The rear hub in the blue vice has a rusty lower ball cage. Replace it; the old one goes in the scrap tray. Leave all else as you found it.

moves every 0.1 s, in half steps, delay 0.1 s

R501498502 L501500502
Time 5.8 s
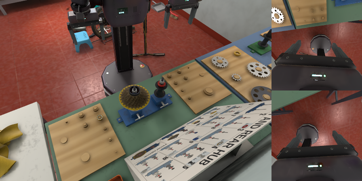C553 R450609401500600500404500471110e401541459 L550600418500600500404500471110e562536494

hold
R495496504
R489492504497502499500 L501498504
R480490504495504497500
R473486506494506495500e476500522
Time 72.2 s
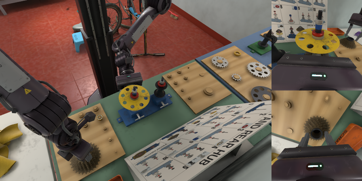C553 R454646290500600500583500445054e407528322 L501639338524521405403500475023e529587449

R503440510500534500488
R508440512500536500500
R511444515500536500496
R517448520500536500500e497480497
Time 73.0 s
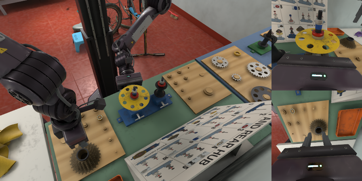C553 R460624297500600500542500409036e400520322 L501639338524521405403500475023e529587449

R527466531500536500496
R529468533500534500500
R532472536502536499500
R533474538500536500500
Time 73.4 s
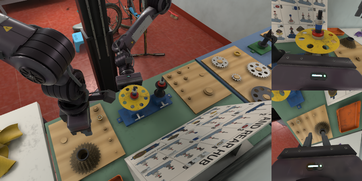C553 R467617303500600500516500401032e401520322 L501639338524521405403500475023e529587449

R533476540500536500497
R536478541500536500500
R538482542500536500500e532490494
R540484546500536500500e542484493
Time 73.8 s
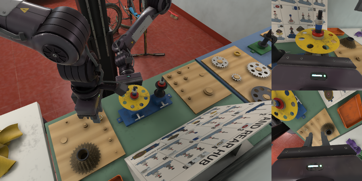C553 R474613312500600499489500401029e406519321 L501639338524521405403500475023e529587449

R540484546500536500500e544484494
R542488548502536499500e547486496
R543490549502536499500e549482497 Le499504498
R543492551500536500500e552492498
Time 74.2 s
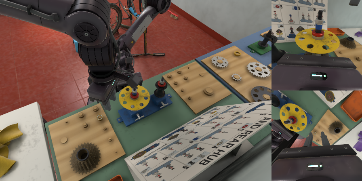C553 R484610322500600500462500408029e415515320 L501639338525521405403500475023e529586448

R546492553500536500497e551494501
R548494552500536500500e556502503
R546496553500536500500e556510505
R543502551500536500500e550512507
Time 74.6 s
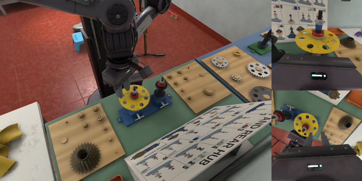C553 R494609333500600500438500421026e426515320 L501639338524521405403500475023e529587449

R540508548500536500500
R529520533500532500500
R514534519500528500500
R504540507499526498500
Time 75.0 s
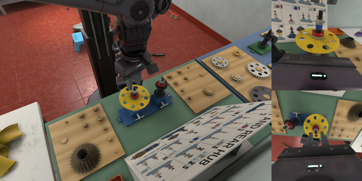C553 R501614340499600500421500439026e434520322 L502639338524521405403500475023e529587449

R499540504499522498500
R499524503500512500500
R499506503
hold
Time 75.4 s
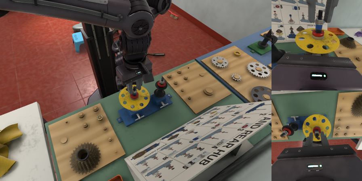C553 R501620340500600500415500448026e435524323 L501639338524521405403500475023e529587449

hold
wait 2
R498498501
R498500501
hold
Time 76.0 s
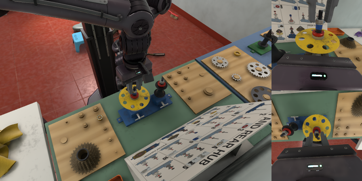C553 R501620340500600500415500447026e435524322 L501639338524521405403500475023e529587449

hold
hold
R499498503500500500474
hold
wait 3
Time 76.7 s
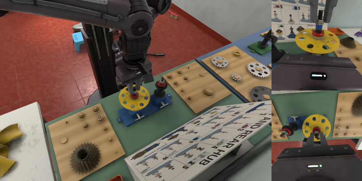C553 R501620340500600500415500448017e435524322 L501639338524521405403500475023e529587449

hold
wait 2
R498498501500456500500
R498498501500410500500e508478500
R498498501500394500500
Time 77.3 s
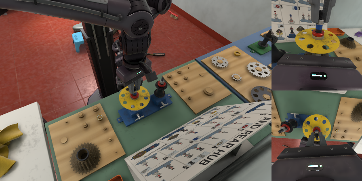C553 R501620340500600500436500423016e435522322 L502639338524521405403500475023e529587449

R498498501500394500500e513466500
R498498501500394500500
R499498503500392500500
R499498503500392500500
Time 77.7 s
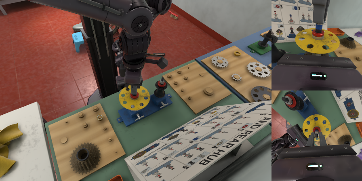C553 R501620340500600500511500401016e438516323 L501639338524521405403500475023e530587449

R499498503499394498500e514468504
R499498503499394498500
R499498503500394500500
R499498503500394500500e519468509
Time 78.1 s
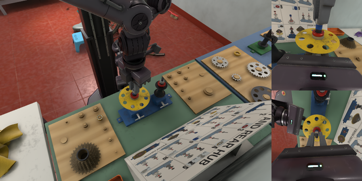C553 R501620340500600501580500439016e441509324 L501639338524521405403500475023e529587448

R499498503500394500500
R499498503498394501500
R499498503498394501500
R497498503500394500500e513482508
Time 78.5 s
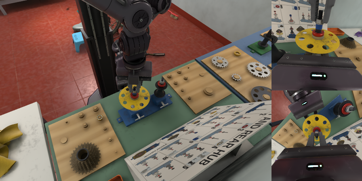C553 R501620340500600500599500515016e445502326 L501639338524521405403500475023e529587448

R497498503500394500500e503494503
R497498503500394500500e503500501
R497498503500394500500e500500500
R497498503500394500500e503498501
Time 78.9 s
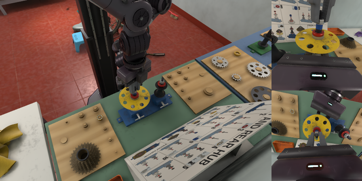C553 R501620340500600500557500582016e446501326 L502639338524521405403500475023e529587449

R497498503500394500500e503498501
R497498503500394500500e500500500
R496498501500394500500e497502499
R496498501500394500500e499506498
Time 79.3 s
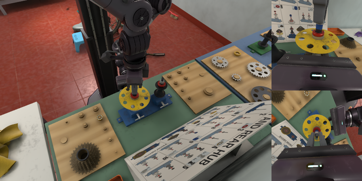C553 R501620340500600500481500598016e446501327 L502639338524521405403500475023e529587449

R496498501500394500500e499506498
R496498501500394500500e503498501
R496498501500402500515e500502500
R496498501500438500511
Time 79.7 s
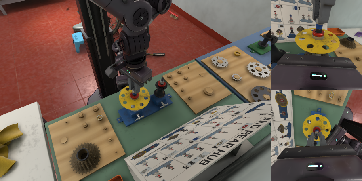C553 R501620340500600500417500556016e446501326 L502639338524521405403500475023e529587449

hold
hold
hold
hold
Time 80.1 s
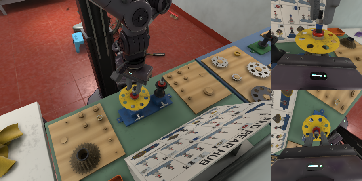C553 R500620340500600500412500548027e446501326 L501639338524521405403500475023e529587449

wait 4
R501498502
hold
hold
R499500503
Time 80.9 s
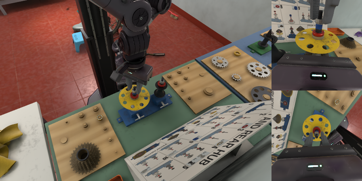C553 R501620340500600500412500548027e446501326 L501639338524521405403500475023e529587449

hold
R499500503500506500500
R501498502500544500500
R501498502500584500500
R496500501500602500500
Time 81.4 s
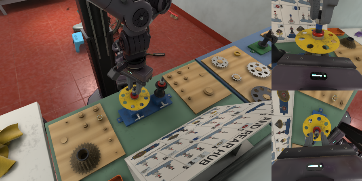C553 R501620340500600500432500574027e444504325 L502639338524521405403500475023e529587449

R496500501498606501500
R499498503500606500500
R499498503500606500500
R499498503500606500500
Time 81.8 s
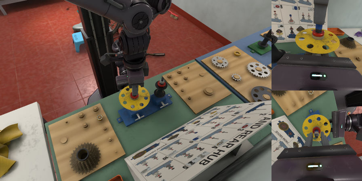C553 R501620340500600500507500600027e440512323 L501639338524521405403500475023e529587449

R499500503500604500500
R501500502500604500500
R501500502500606500500
R499498503500606500500e494524500
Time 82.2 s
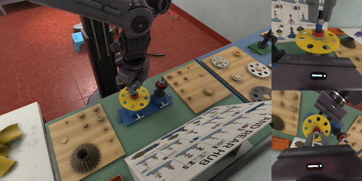C553 R501620340500600501576499565027e436519322 L501639338524521405403500475023e529587449

R499498503501606502500
R499498503500606500500
R499500503498606501500
R499500503500604500500e503506501
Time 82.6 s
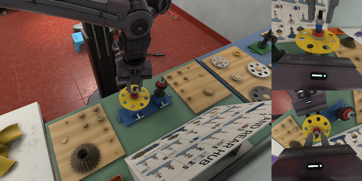C553 R501620340500600500599500489027e434524322 L501639338524521405403500475023e529587449

R501498502500604500500
R501496502500606500500e504498501
R499500503500606500500e504496501
R499498503500606500500e503502501
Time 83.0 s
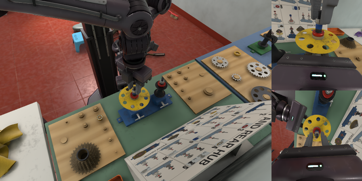C553 R501620340500600500562500421027e434524322 L501639338524521405403500475023e529587449

R499498503500606500500e503504501
R498498501500606500500e504500501
R499500503500606500500e504498501
R499500503500604500500
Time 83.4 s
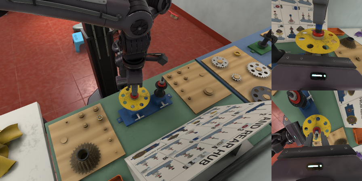C553 R501620340500600500485500401027e434524322 L501639338524521405403500475023e529587449

R501498502500604500500e504498501
R499498503500606500500e504498501
R499498503500598500500
R498500501500562500500
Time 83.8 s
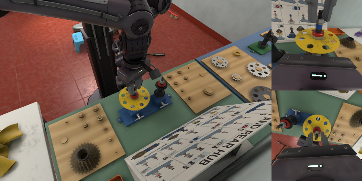C553 R501620340500600500420500440027e434526323 L501639338524521405403500475023e529587449

R498500501500522500500
R499498503
R499498504500498500473
hold
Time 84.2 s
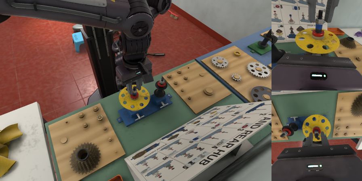C553 R501620340500600500415500448027e434527323 L501639338524521405403500475023e529587449

hold
hold
hold
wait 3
R501498502500456500500e506482498
